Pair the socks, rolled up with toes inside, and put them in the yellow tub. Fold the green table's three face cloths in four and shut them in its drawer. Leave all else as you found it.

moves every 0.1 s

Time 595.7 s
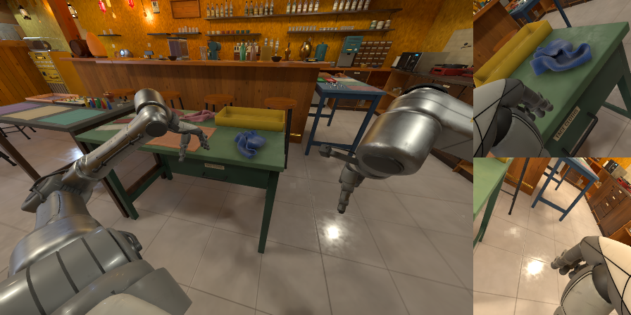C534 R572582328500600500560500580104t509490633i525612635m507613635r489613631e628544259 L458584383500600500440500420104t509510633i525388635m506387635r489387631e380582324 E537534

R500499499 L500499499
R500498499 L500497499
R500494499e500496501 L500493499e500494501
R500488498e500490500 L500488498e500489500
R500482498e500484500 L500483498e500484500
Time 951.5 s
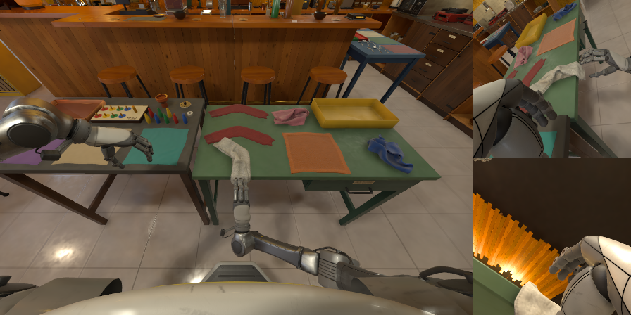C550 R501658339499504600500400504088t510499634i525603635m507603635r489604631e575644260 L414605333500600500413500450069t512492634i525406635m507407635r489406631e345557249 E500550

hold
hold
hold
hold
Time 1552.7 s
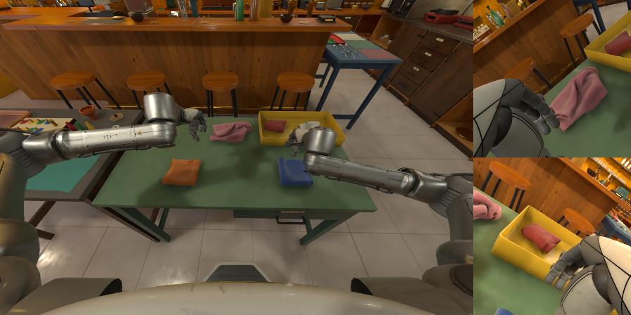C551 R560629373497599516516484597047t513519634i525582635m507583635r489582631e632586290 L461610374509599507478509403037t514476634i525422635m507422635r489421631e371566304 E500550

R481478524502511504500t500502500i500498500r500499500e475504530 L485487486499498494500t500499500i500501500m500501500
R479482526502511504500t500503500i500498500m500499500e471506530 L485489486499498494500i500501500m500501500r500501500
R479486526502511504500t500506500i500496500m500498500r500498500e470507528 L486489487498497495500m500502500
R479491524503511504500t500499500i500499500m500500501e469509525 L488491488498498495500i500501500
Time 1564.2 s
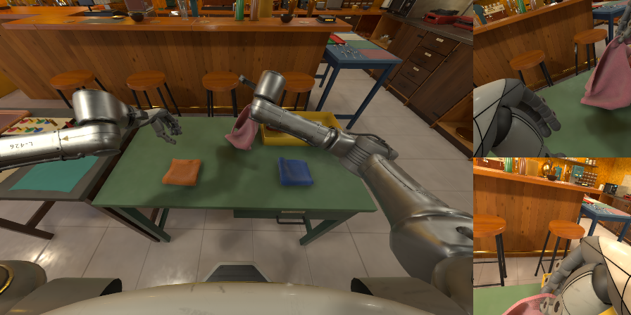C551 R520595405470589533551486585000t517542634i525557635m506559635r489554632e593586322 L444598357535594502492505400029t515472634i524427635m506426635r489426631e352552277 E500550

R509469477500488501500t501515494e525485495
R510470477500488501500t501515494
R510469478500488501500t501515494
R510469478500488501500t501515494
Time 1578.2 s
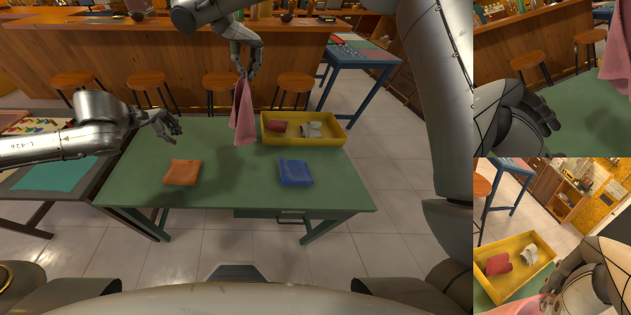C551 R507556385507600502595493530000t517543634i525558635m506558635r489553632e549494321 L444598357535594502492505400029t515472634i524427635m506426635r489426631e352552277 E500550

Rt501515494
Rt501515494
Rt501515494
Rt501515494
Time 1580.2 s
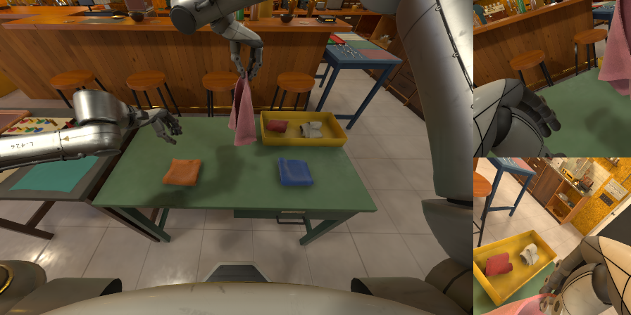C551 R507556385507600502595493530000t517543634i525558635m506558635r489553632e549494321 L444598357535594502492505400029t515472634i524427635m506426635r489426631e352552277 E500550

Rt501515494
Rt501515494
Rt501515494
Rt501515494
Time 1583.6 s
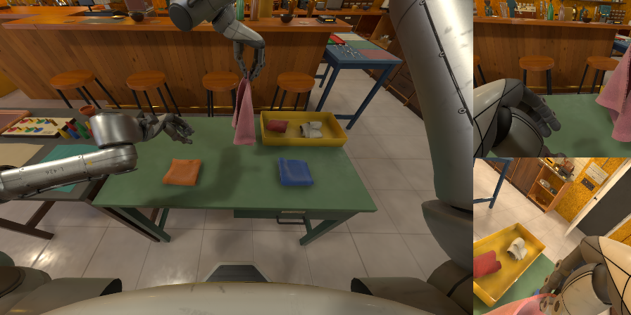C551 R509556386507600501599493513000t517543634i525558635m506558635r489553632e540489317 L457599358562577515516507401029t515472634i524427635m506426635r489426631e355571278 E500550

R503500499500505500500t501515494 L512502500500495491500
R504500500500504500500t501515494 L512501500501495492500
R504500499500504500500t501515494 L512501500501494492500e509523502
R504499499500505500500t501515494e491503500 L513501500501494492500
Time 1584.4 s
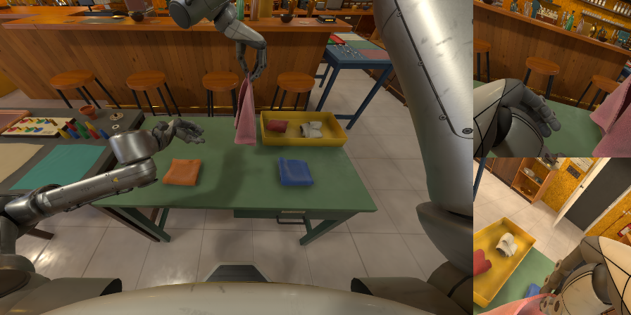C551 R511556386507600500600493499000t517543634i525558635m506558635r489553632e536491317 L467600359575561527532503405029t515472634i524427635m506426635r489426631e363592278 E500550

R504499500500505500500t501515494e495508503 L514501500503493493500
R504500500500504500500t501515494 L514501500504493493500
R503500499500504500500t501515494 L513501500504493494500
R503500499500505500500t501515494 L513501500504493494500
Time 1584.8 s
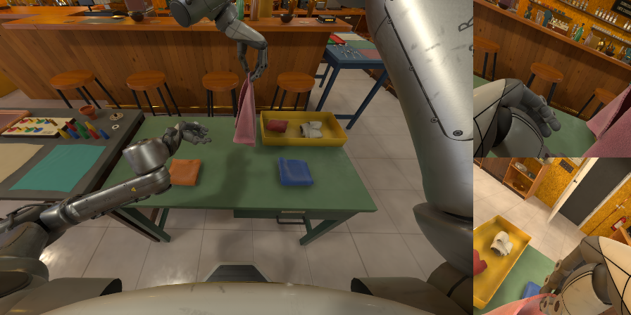C551 R512557386507600499599493492000t517543634i525558635m506558635r489553632e535492317 L472600360577552538542504409029t515472634i524427635m506426635r489426631e371605278 E500550

R503500499500505500500t501515494 L513501500503493494500
R504500499500505500500t501515494 L513501501503493494500
R504500499500505500500t501515494 L514501501503493494500
R504499499500505501500t501515494 L514502500504493493500
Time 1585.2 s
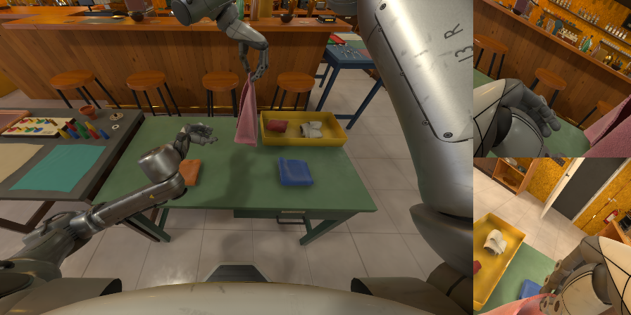C551 R513557387507600498599493485000t517543634i525558635m506558635r489553632e534494318 L477600362577543548551504414029t515472634i524427635m506426635r489426631e381617277 E500550

R503500499501505500500t501515494 L514502501504493493500
R503500499501505500500t501515494 L514501501503493494500e527521497
R503500499500505500500t501515494 L514501501503493494500e527519498
R503500499500505500500t501515494 L514501501504493494500e527519497
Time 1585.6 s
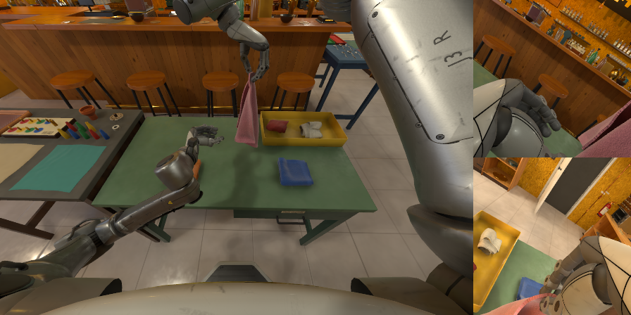C551 R514557387507600498597493478000t517543634i525558635m506558635r489553632e533496319 L482601363575534557560503420029t515472634i524427635m506426635r489426631e393626275 E500550

R503501500500505500500t501515494 L514502502504493493500
R503500499500504500500t501515494 L513501502503493493500
R503499499500504500500t501515494 L512501501503493494500
R503499499500504500500t501515494 L511501501503494495500
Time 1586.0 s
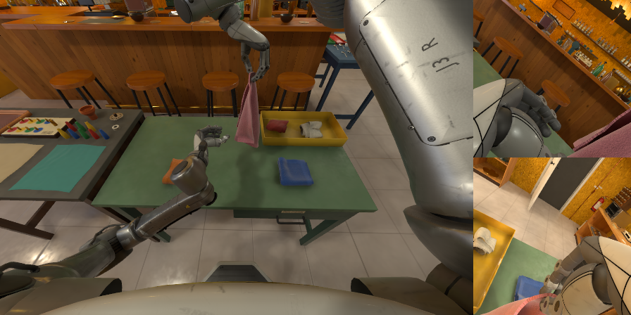C551 R514557387507600498596493472000t517543634i525558635m506558635r489553632e532498320 L487601364571524566568501426029t515472634i524427635m506426635r489426631e404634272 E500550

R503500499500503500500t501515494 L509501500502496497500
R502500499500502500500t501515494 L507500500501497497500
R502500498t501515494 L504499500
Rt501515494
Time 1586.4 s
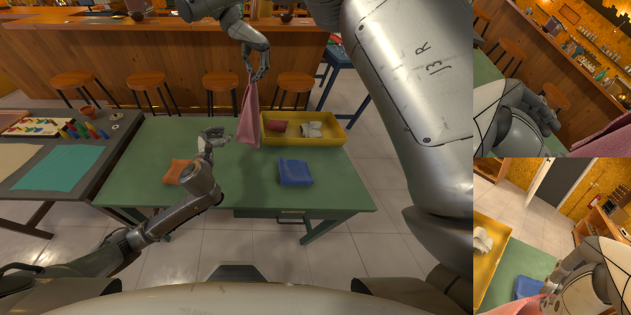C551 R515558387507600498595493469000t517543634i525558635m506558635r489553632e531499321 L488601365570521569570499429029t515472634i524427635m506426635r489426631e410637271 E500550

Rt501515494 L501499499
Rt501515494
Rt501515494
Rt501515494
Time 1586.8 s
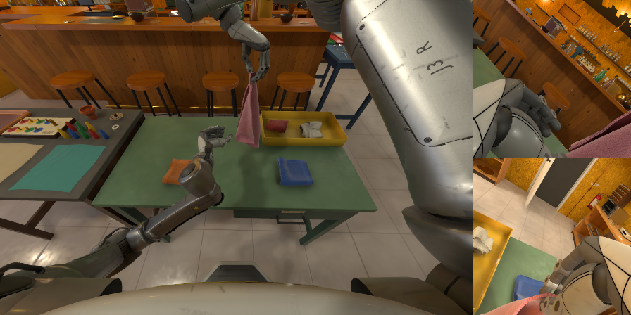C551 R515558387507600498595493470000t517543634i525558635m506558635r489553632e532499321 L489601365570521569570499429029t515472634i524427635m506426635r489426631e410637271 E500550

Rt501515494
Rt501515494
Rt501515494
Rt501515494
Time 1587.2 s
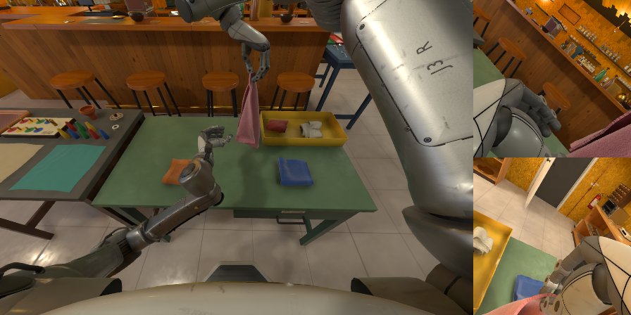C551 R515558387507600498595493470000t517543634i525558635m506558635r489553632e532499321 L489601365570521569570499429029t515472634i524427635m506426635r489426631e410637271 E500550

Rt501515494
Rt501515494
Rt501515494
Rt501515494
Rt501515494 L501497500
Rt501515494 L501495501501500500500
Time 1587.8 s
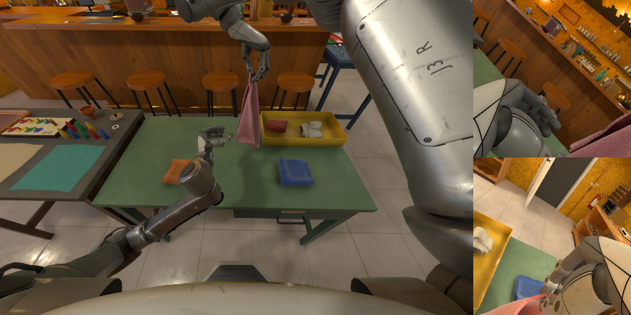C551 R515558387507600498595493470000t517543634i525558635m506558635r489553632e532499321 L489601365570521569570499429029t515472634i524427635m506426635r489426631e410637272 E500550

Rt501515494 L501492503501501500500e497495509
Rt501515494 L501490504e496493511
Rt501515494 L501488506501502500500
Rt501515494 L502487507501502500500
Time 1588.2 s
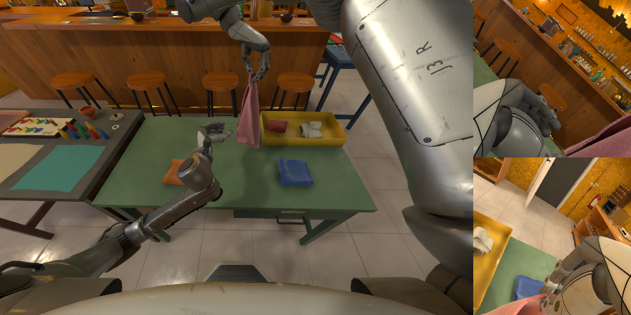C551 R515558387507600498595493470000t517543634i525558635m506558635r489553632e532499321 L489597368571520567569500427029t515472634i524427635m506426635r489426631e409635275 E500550

Rt501515494 L502487507501502499500
Rt501515494 L503487507501502499500
Rt501515494 L503488507501502500500
Rt501515494 L503489507500502500500
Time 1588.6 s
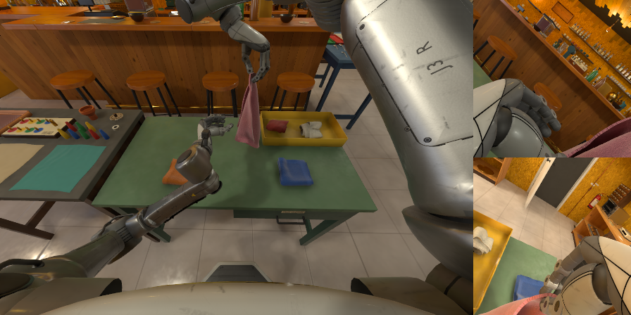C551 R515558387507600498595493470000t517543634i525558635m506558635r489553632e532499321 L490593371573519566567500426029t515472634i524427635m506426635r489426631e409633279 E500550

Rt501515494 L503489507500502500500
Rt501515494 L503489507501502500500e497492513
Rt501515494 L504490507501502499500e497492513
Rt501515494 L504490507501502499500e498493512
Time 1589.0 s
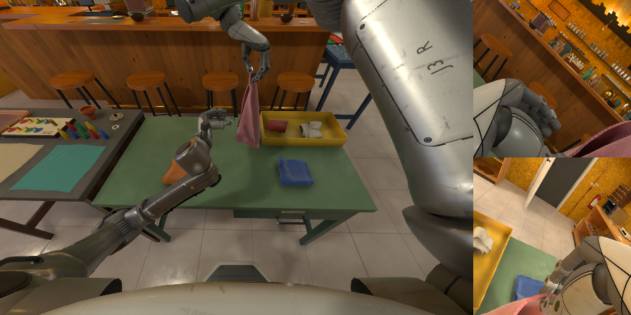C551 R515558387507600498595493470000t517543634i525558635m506558635r489553632e532499321 L491588374575518563564500424029t515472634i524427635m506426635r489426631e409630284 E500550

Rt501515494 L504491507501502500500e500494510
Rt501515494 L504491507501502500500
Rt501515494 L506492508500502500500
Rt501515494 L507492508500502500500
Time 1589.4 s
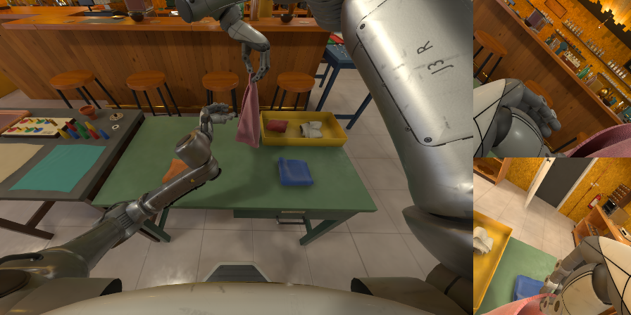C551 R515558387507600498595493470000t517543634i525558635m506558635r489553632e532499321 L493585378577517561562500422029t515472634i524427635m506426635r489426631e409627288 E500550

Rt501515494 L508492508
Rt501515494 L509493508500501500500
Rt501515494 L510493508500502500500
Rt501515494 L511493508
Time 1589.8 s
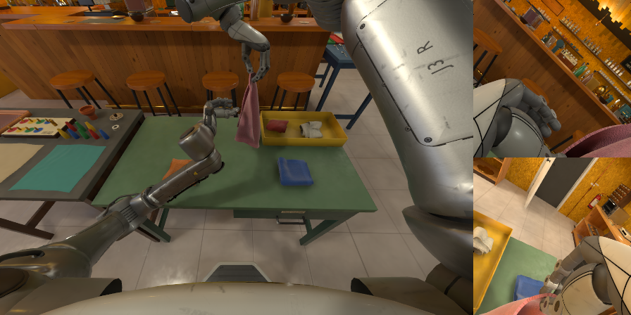C551 R515558387507600498595493470000t517543634i525558635m506558635r489553632e532499320 L496583382579517559560500420029t515472634i524427635m506426635r489426631e411625293 E500550

Rt501515494 L511495508500502500500e505493512
Rt501515494 L511495508e505493512
Rt501515494 L511496507e507494510
Rt501515494 L512497506
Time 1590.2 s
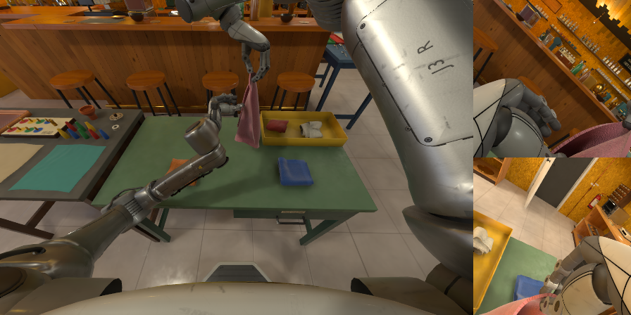C551 R515558387507600498595493470000t517543634i525558635m506558635r489553632e532499320 L501581385580517558559500419029t515472634i524427635m506426635r489426631e414623297 E500550

Rt501515494 L512498506
Rt501515494 L511498507
Rt501515494 L509499509500499500500
Rt501515494 L507499510500498500500
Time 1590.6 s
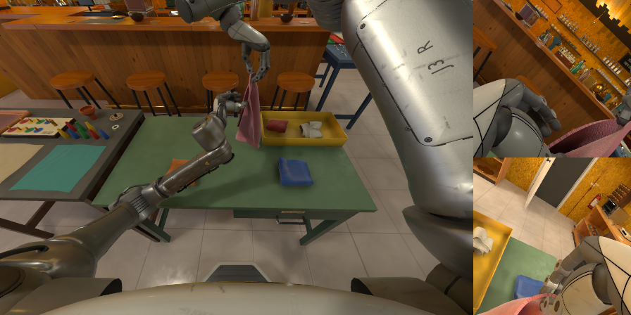C551 R515558387507600498595493470000t517543634i525558635m506558635r489553632e532499320 L504581389579517559560500420029t515472634i524427635m506426635r489426631e418622300 E500550

Rt501515494 L505500509
Rt501515494 L503500508500498501500
Rt501515494 L502500506
Rt501515494 L501499504
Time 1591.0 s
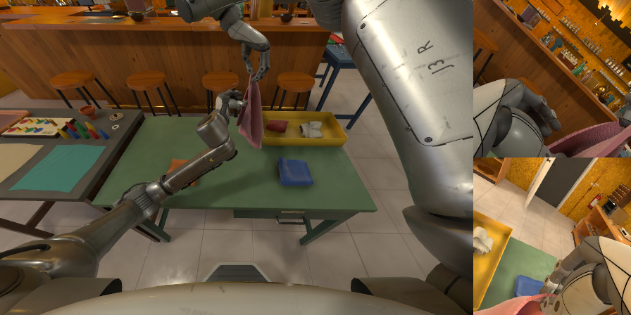C551 R515558387507600498595493470000t517543634i525558635m506558635r489553632e532499320 L505582393578518560561501421029t515472634i524427635m506426635r489426631e421621301 E500550

Rt501515494 L501499502
Rt501515494
Rt501515494
Rt501515494
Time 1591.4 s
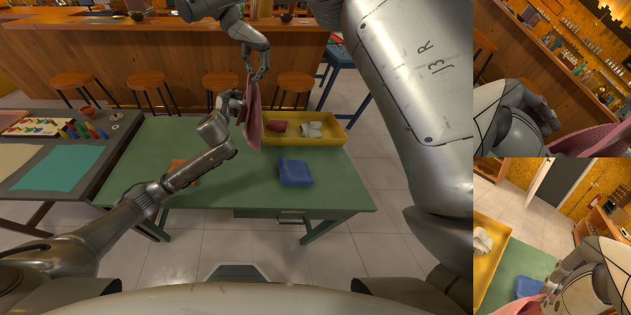C551 R515558387507600498595493470000t517543634i525558635m506558635r489553632e532499320 L505581393578518560561501421029t515472634i524427635m506426635r489426631e422621302 E500550

Rt501515494
Rt501515494
Rt501515494
Rt501515494
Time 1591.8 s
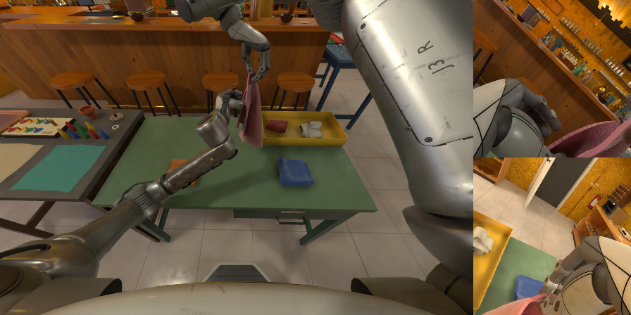C551 R515558387507600498595493470000t517543634i525558635m506558635r489553632e532499320 L505582393578518560561501421029t515472634i524427635m506426635r489426631e422621302 E500550

Rt501515494
Rt501515494
Rt501515494
Rt501515494
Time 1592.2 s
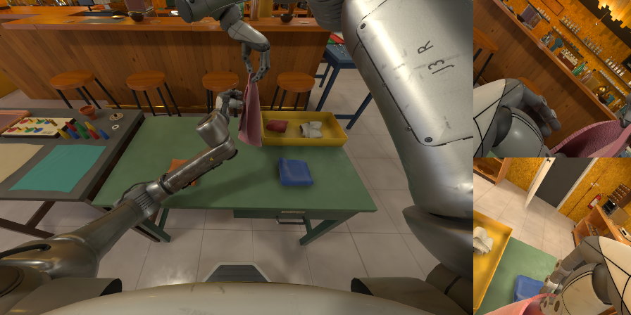C551 R515558387507600498595493470000t517543634i525558635m506558635r489553632e532499320 L505582393578518560561501421029t515472634i524427635m506426635r489426631e422621302 E500550

Rt501515494
Rt501515494
Rt501515494
Rt501515494
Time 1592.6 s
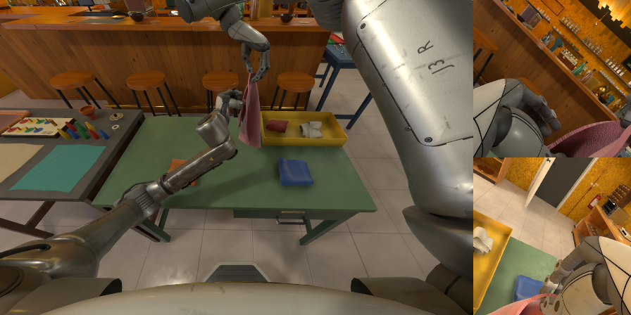C551 R515558387507600498595493470000t517543634i525558635m506558635r489553632e532499320 L505582393578518560561501421029t515472634i524427635m506426635r489426631e422621302 E500550

Rt501515494
Rt501515494
Rt501515494
Rt501515494
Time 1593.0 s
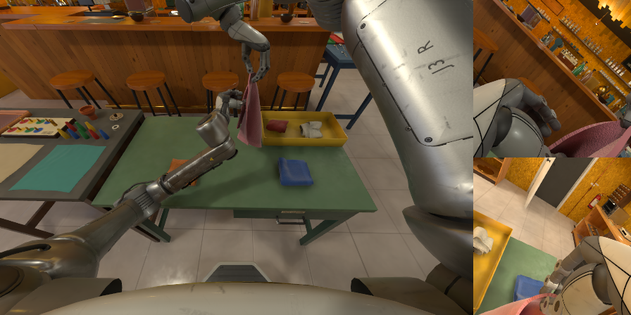C551 R515558387507600498595493470000t517543634i525558635m506558635r489553632e532499320 L505582393578518560561501421029t515472634i524427635m506426635r489426631e422621302 E500550

Rt501515494
Rt501515494
Rt501515494
Rt501515494
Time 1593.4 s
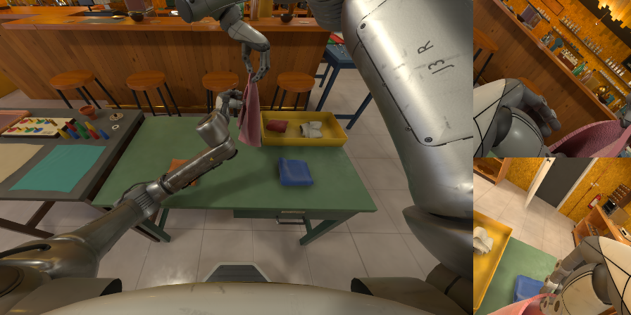C551 R515558387507600498595493470000t517543634i525558635m506558635r489553632e532499320 L505582393578518560561501421029t515472634i524427635m506426635r489426631e422621302 E500550

Rt501515494
Rt501515494
Rt501515494
Rt501515494
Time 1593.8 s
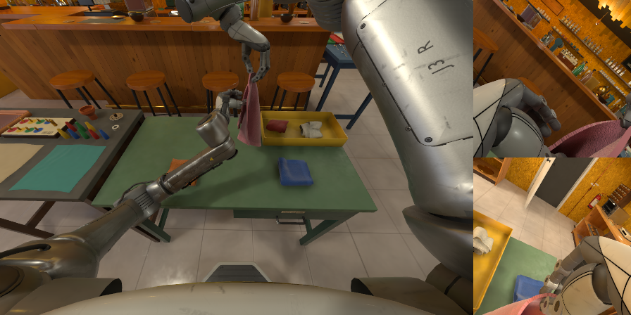C551 R515558387507600498595493470000t517543634i525558635m506558635r489553632e532499320 L505582393578518560561501421029t515472634i524427635m506426635r489426631e422621302 E500550

Rt501515494
Rt501515494
Rt501515494
Rt501515494
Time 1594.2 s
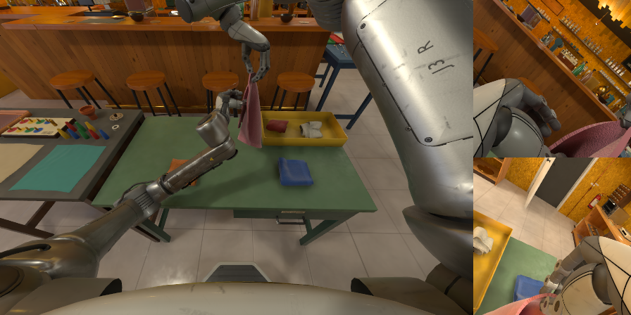C551 R515558387507600498595493470000t517543634i525558635m506558635r489553632e532499320 L505582393578518560561501421029t515472634i524427635m506426635r489426631e422621302 E500550

Rt501515494
Rt501515494
Rt501515494
Rt501515494
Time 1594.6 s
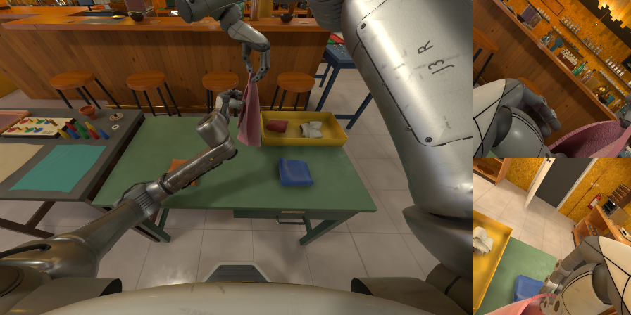C551 R515558387507600498595493470000t517543634i525558635m506558635r489553632e532499320 L505582393578518560561501421029t515472634i524427635m506426635r489426631e422621302 E500550

Rt501515494
Rt501515494
Rt501515494
Rt501515494
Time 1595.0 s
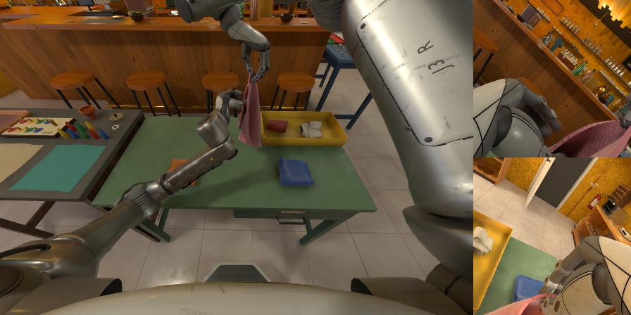C551 R515558387507600498595493470000t517543634i525558635m506558635r489553632e532499320 L505582393578518560561501421029t515472634i524427635m506426635r489426631e422621302 E500550

Rt501515494
Rt501515494
Rt501515494
Rt501515494
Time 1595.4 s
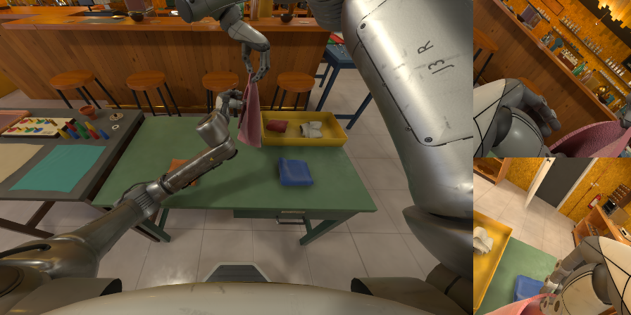C551 R515558387507600498595493470000t517543634i525558635m506558635r489553632e532499320 L505582393578518560561501421029t515472634i524427635m506426635r489426631e422621302 E500550

Rt501515494
Rt501515494
Rt501515494
Rt501515494
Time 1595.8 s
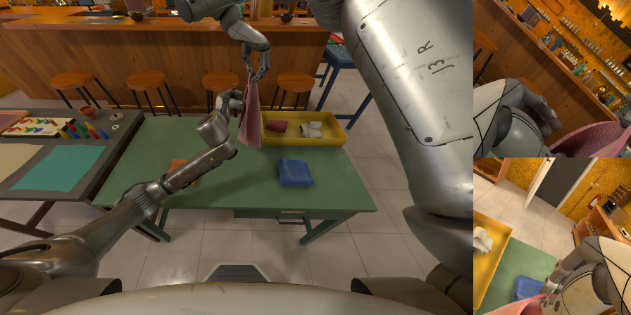C551 R515558387507600498595493470000t517543634i525558635m506558635r489553632e532499320 L505582393578518560561501421029t515472634i524427635m506426635r489426631e422621302 E500550

Rt501515494
Rt501515494
Rt501515494
Rt501515494
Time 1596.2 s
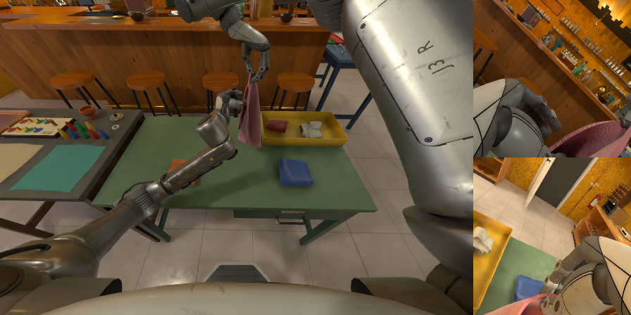C551 R515558387507600498595493470000t517543634i525558635m506558635r489553632e532499320 L505582393578518560561501421029t515472634i524427635m506426635r489426631e422621302 E500550

Rt501515494
Rt501515494
Rt501515494
Rt501515494
Rt501515494 L500502498501499500500e499500500
Rt501515494 L500504498501498500500
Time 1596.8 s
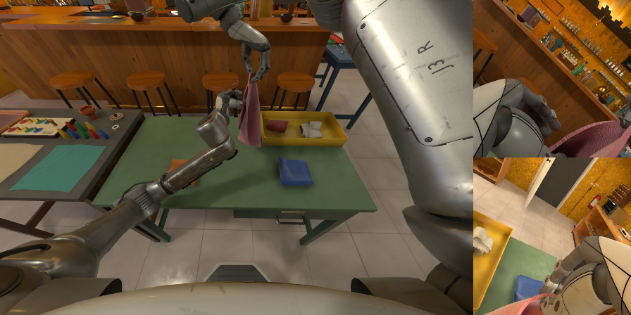C551 R515558387507600498595493470000t517543634i525558635m506558635r489553632e532499320 L505582393577517561562501421029t515472634i524427635m506426635r489426631e422621301 E500550

Rt501515494 L499507498500498499500
Rt501515494 L499509497500497499500
Rt501515494 L499511497500496500500
Rt501515494 L499513496500496500500
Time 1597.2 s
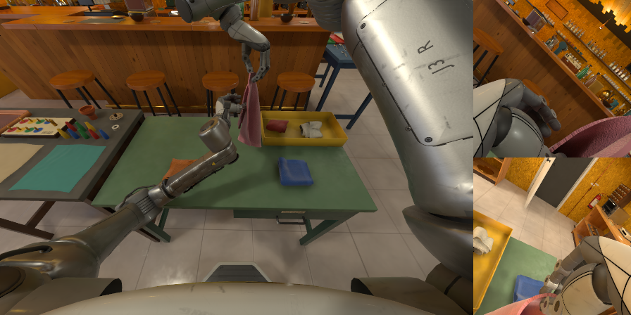C551 R515558387507600498595493470000t517543634i525558635m506558635r489553632e532499320 L504586393575517564565500424029t515472634i524427635m506426635r489426631e423624299 E500550

Rt501515494 L498514496500496500500
Rt501515494 L498514496500496500500e503507492
Rt501515494 L498513496500496500500e502506493
Rt501515494 L498513496500496500500e503506492
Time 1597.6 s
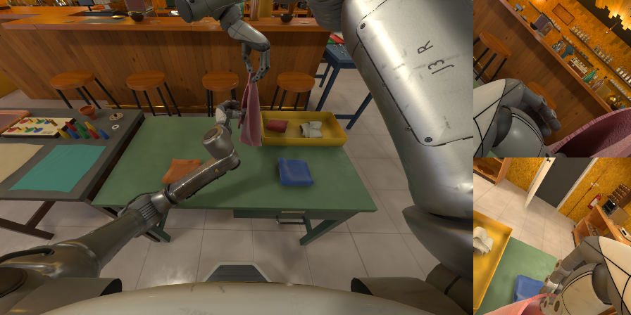C551 R515558387507600498595493470000t517543634i525558635m506558635r489553632e532499320 L503592392571517568569500428029t515472634i524427635m506426635r489426631e424627295 E500550

Rt501515494 L498513495500496500500e504507491
Rt501515494 L498513495500496500500
Rt501515494 L498513495500496500500
Rt501515494 L498513495500496500500
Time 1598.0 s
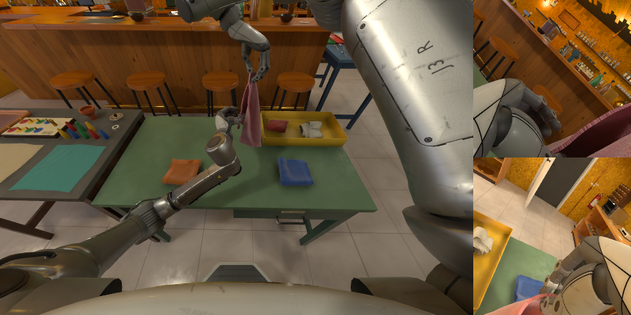C551 R515558387507600498595493470000t517543634i525558635m506558635r489553632e532499320 L502598390567517572573500432029t515472634i524427635m506426635r489426631e426631291 E500550

Rt501515494 L498511495500497500500
Rt501515494 L498509496500497500500
Rt501515494 L499507497
Rt501515494 L500504497500498500500
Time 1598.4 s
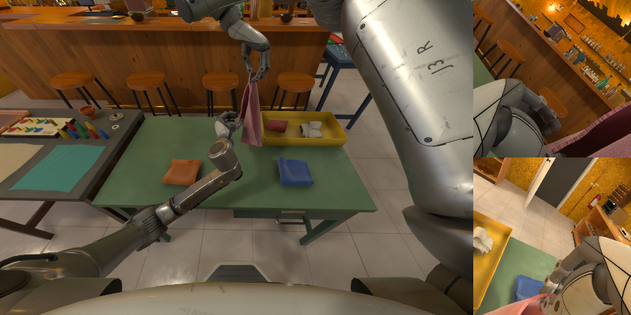C551 R515558387507600498595493470000t517543634i525558635m506558635r489553632e532499321 L501602389564517575576500435029t515472634i524427635m506426635r489426631e427633287 E500550

Rt501515494 L500502498
Rt501515494
Rt501515494
Rt501515494
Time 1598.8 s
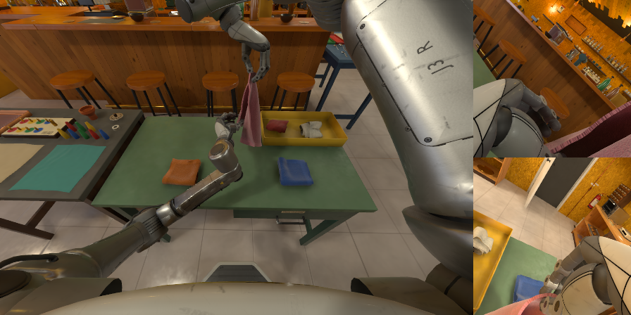C551 R515558387507600498595493470000t517543634i525558635m506558635r489553632e532499321 L500603389563517576577500436029t515472634i524427635m506426635r489426631e428633287 E500550

Rt501515494
Rt501515494
Rt501515494
Rt501515494
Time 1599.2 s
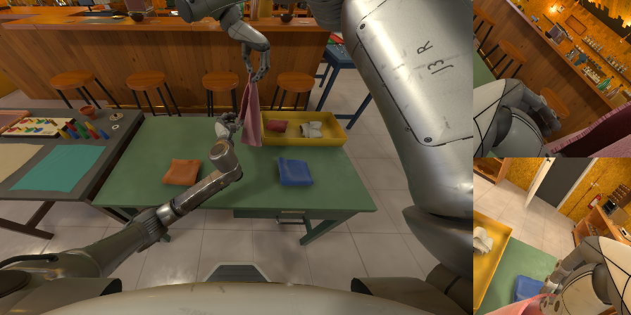C551 R515558387507600498595493470000t517543634i525558635m506558635r489553632e532499321 L500603389563517576577500436029t515472634i524427635m506426635r489426631e428633287 E500550

Rt501515494
Rt501515494
Rt501515494
Rt501515494
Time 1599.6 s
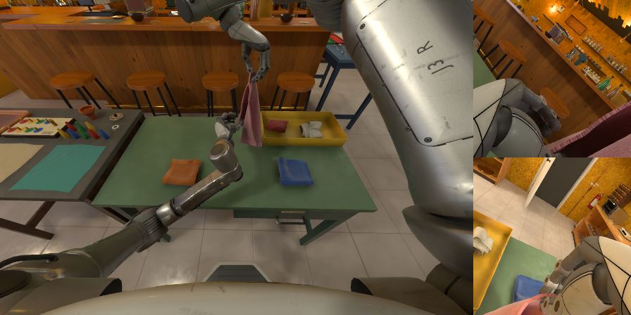C551 R515558387507600498595493470000t517543634i525558635m506558635r489553632e532499321 L500603389563517576577500436029t515472634i524427635m506426635r489426631e428633287 E500550

Rt501515494
Rt501515494
Rt501515494
Rt501515494 Lt500499500i500501500m500502500r500502500
Rt501515494 L501499498500499500500t500498500i501500500m500501500r500504500
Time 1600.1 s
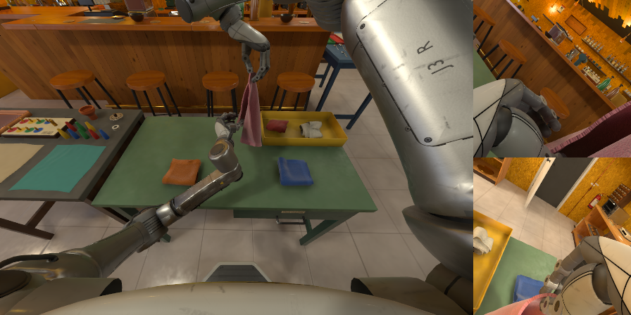C551 R515558387507600498595493470000t517543634i525558635m506558635r489553632e532499321 L500603389563517576577500436028t515472634i525427635m506427635r489427631e428633287 E500550

Rt501515494 L501499498500497500500t500493499i500503500m500502500r500505500
Rt501515494 L501499498500496500500t500498500i500502500m500503500r500502500e505499502
Rt501515494 L502499497500496501500t501496500i500504500m500505500r500503500
Rt501515494 L502499497500496501500i500504500m500505500r500503500
